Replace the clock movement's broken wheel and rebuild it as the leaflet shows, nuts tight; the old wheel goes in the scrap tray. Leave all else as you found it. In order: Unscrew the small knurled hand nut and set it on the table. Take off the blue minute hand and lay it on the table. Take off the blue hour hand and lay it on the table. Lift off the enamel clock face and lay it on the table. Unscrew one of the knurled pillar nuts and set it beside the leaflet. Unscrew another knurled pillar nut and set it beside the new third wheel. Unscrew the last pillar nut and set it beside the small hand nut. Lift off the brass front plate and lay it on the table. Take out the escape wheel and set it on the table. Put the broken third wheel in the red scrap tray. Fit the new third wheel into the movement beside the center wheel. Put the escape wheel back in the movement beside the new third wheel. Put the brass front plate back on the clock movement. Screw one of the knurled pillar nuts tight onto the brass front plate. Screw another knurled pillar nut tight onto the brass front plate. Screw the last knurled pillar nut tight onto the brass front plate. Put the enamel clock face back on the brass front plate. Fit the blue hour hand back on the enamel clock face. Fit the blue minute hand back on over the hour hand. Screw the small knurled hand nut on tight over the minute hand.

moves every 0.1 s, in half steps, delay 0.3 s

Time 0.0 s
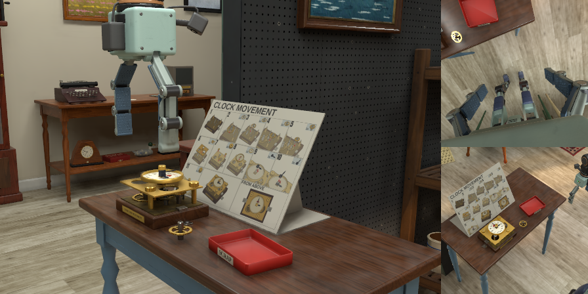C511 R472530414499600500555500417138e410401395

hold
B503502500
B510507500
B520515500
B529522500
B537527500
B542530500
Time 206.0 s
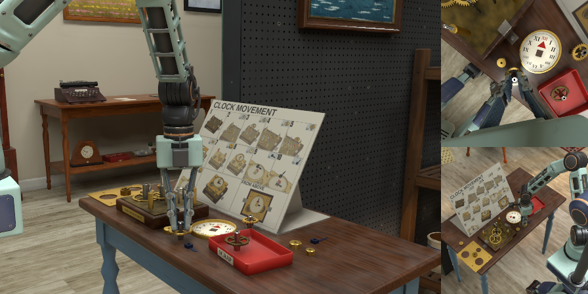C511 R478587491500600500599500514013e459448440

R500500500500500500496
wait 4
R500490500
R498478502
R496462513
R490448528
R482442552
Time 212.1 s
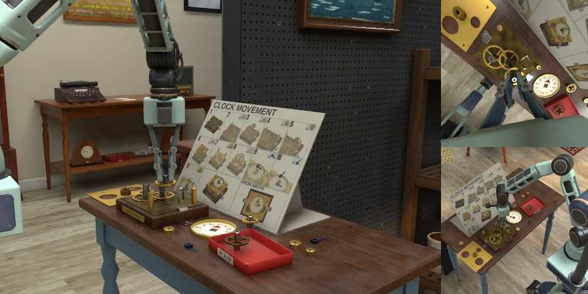C511 R467570526500600499599500514012e454447457

R500510500
R498510500
R498510500
R500510500
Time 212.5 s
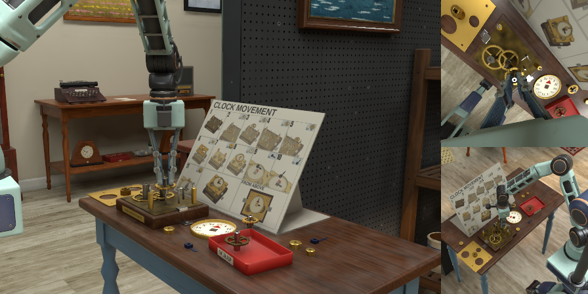C511 R467572526500600500599500514012e455448458

R500510500
R500512500
R500512500
R500510500
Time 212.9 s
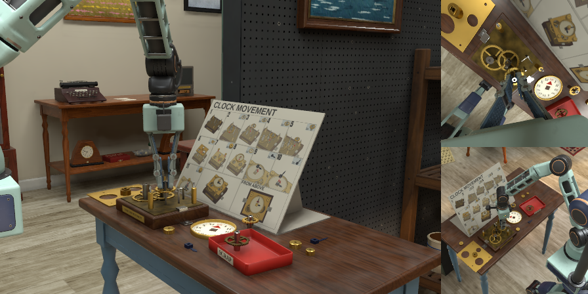C511 R467574526501600500599499514012e455449459

R500510498
R500512498
R500512498
R500510498
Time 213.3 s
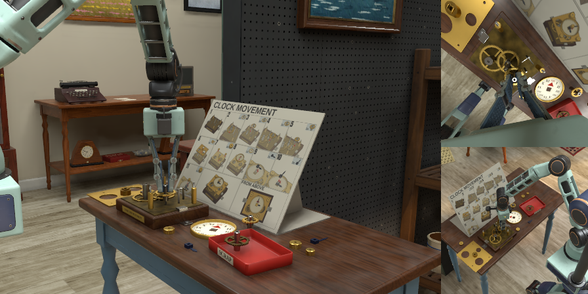C511 R467576526500600500599500514012e456450460

R500506498
hold
hold
R500502498500500500511
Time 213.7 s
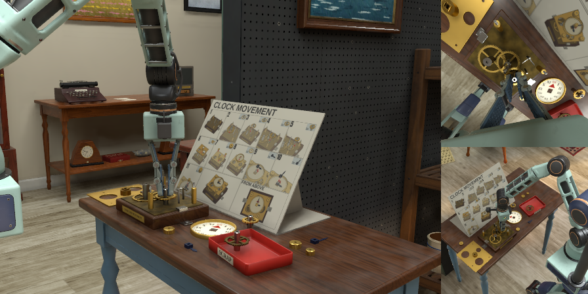C511 R467579527500600500599500514012e457451461

hold
R500502500
hold
hold
hold
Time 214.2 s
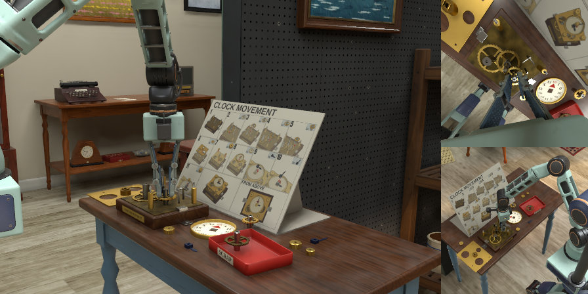C511 R467579526500600500599500514022e457451461

R500490500
R500478500
R506460497
R515448493500496500500
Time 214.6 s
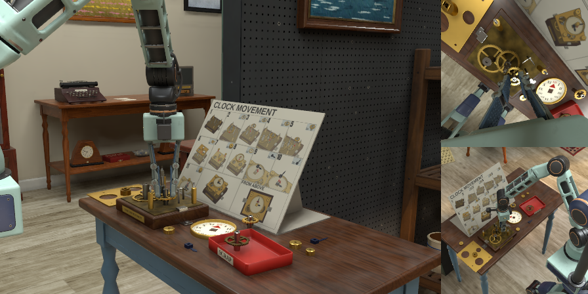C511 R467579526500600500599500514023e457451461

R541454481500488500500
R568468469500480500500e521506454
R585488460498474500500
R590504457500474500500
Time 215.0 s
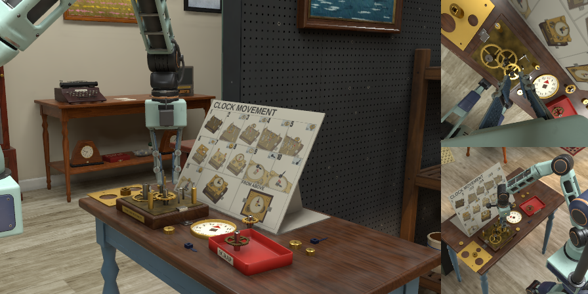C511 R469570525501600500599499517023e454447457

R592510457500474500500
R592508457500472500500
R592508457500472498500
R590510457500474498500
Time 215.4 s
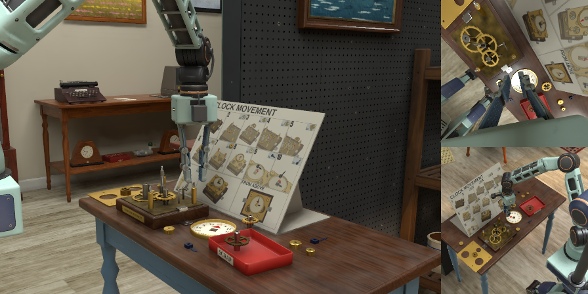C511 R488568516500600500594500535023e460450447

R583520460500476498500
R571530466500478498500e533546480
R547540478500486498500
R525544490500492498500
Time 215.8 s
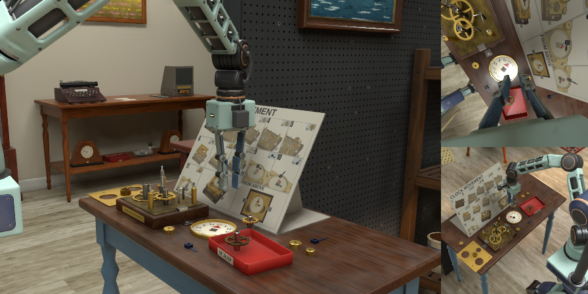C511 R506569508500600500586500552023e468458440

R508534499
R500520500
R500510500
hold
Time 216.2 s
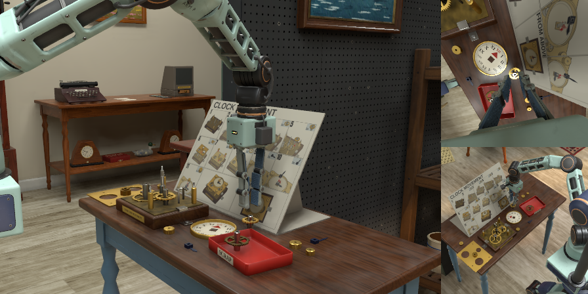C511 R517578503500600500578500562023e474467437

R500500500
hold
hold
hold
hold
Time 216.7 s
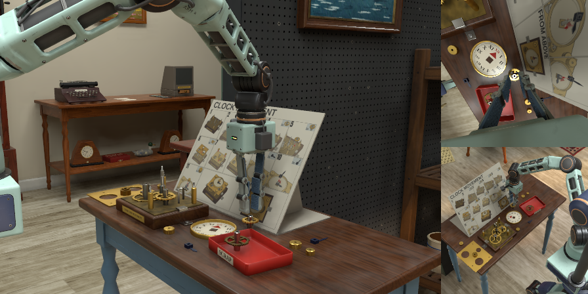C511 R517580503500600500579500562023e474468438

R500504500
R500510500
R500518500
R500522498
R500518498
R500512500
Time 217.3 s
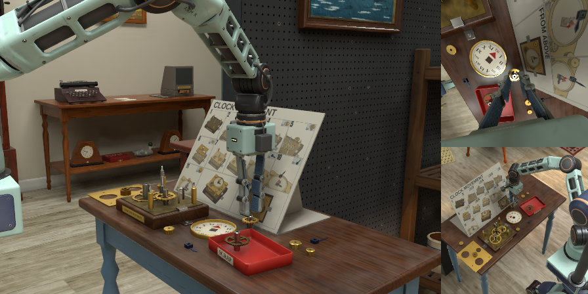C511 R517582503500600500579500562023e474469438

hold
hold
R500500500500500500485
hold
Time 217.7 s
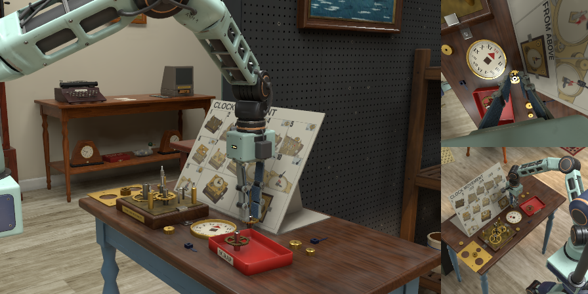C511 R517585502500600500579500562023e475470439

hold
hold
hold
hold
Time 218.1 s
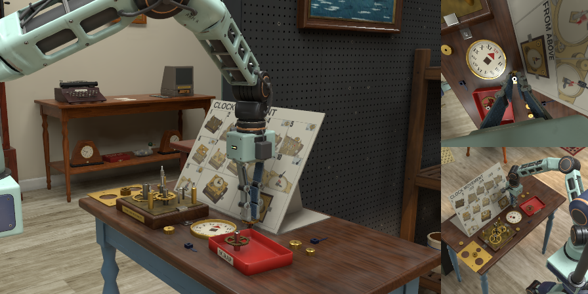C511 R517585502500600500579500562012e475471439

R500488500
R498476500
R489456506
R474442516
R451440532
